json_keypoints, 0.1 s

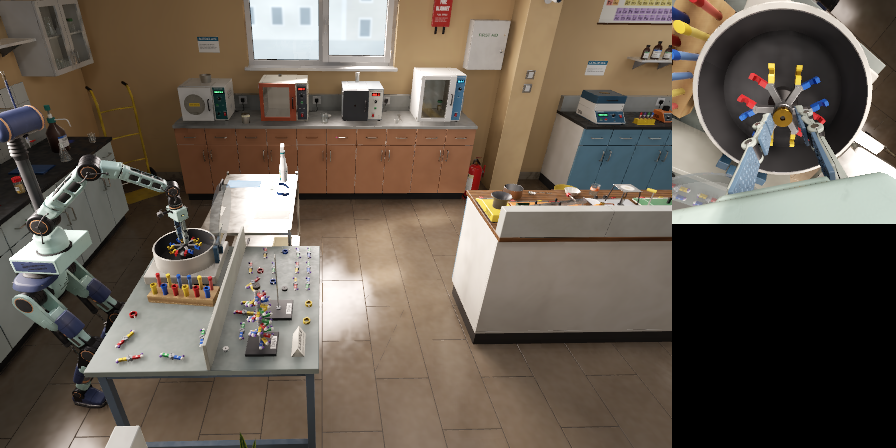R 571 200 185, 1 1 -100, -80 61 0, 40. Base. Camera 1450 -1583 1351, -4 86 -51, 100 6 1
{"arm": {"points": [569.3, 198.8, 304.9, 594.6, 182.3, 184.9, 546.9, 218.6, 184.9]}, "base": [0.0, 0.0, 0.000]}

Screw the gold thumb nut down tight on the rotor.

{"arm": {"points": [570.0, 198.9, 305.0, 600.1, 194.5, 185.1, 541.4, 206.2, 184.9]}}
